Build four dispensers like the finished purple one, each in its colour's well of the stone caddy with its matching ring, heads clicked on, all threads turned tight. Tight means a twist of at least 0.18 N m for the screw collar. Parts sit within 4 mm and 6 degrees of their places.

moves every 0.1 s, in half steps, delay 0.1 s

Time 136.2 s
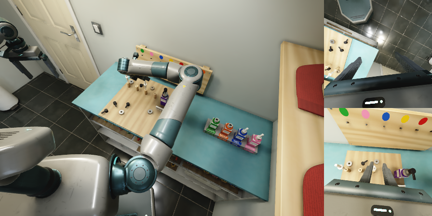C556 R479679432533579551584499446035e535614366 L341651401500600500400500490128e295597330

hold
hold
hold
hold
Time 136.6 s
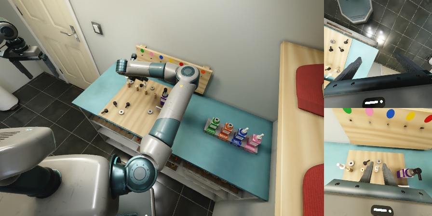C556 R477681433533579552585500447035e534616367 L341651401500600500400500490128e295597330

hold
hold
R504498498
R504500498
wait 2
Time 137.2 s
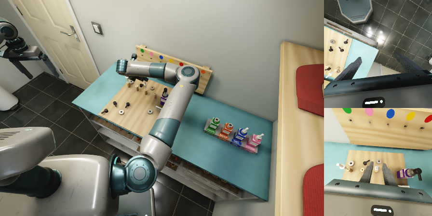C556 R478681433533579552585500447035e534616367 L341651401500600500400500490128e295597330

R502498498
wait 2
R500520498
R500542498
R502558496
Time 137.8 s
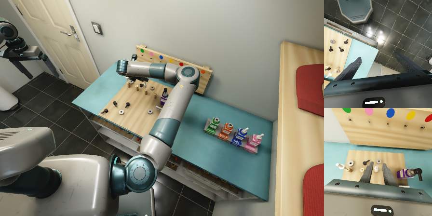C556 R478682433533579552585500447035e534616367 L341651401500600500400500490128e295597330

R502556498
R500540498
hold
hold
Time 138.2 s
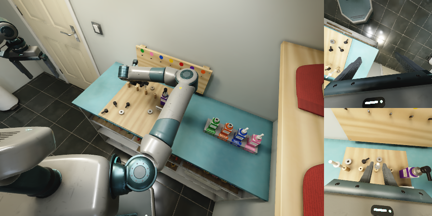C556 R478691433533579552585500447035e534622368 L341651401500600500400500490128e295597330

hold
hold
R502498498500500500473
hold
